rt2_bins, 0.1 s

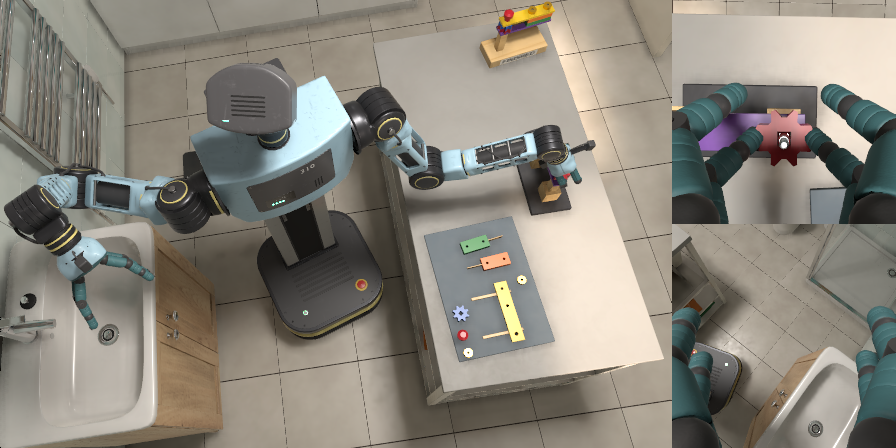R 220 -407 1356, 66 16 -73, 34 -93 10, 112, tips 19 -66 131, 19 66 131, -19 66 131, -19 -66 131. L 284 707 950, 15 47 -87, 95 -30 0, 50, tips 18 33 131, 19 -33 131, -19 -23 130, -19 23 130. Base. Camera 668 -76 2379, -35 10 -93, 44 90 -7

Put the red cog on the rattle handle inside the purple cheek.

0 128 128 128 128 128 128 0 128 128 128 128 128 128 128 128 128 128 128 128 129 128 126 128 128 128 141 128 128 128 128 128 128 128 128 128 128 128 128 128 128 128
